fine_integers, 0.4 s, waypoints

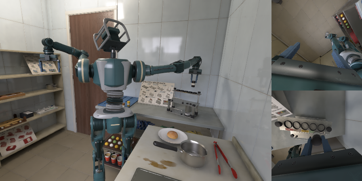R 78 -782 341, 1 1 -100, -59 -81 -1, 31. L 154 472 425, 0 0 -100, 0 -100 0, 110. Base. Camera -1030 92 519, 94 -25 -22, -25 -97 3
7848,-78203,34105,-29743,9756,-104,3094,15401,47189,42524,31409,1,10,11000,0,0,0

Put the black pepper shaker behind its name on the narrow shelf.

6960,-80515,30964,-29828,9861,-49,137,15424,47193,42426,31417,6,13,11000,-5,10,2
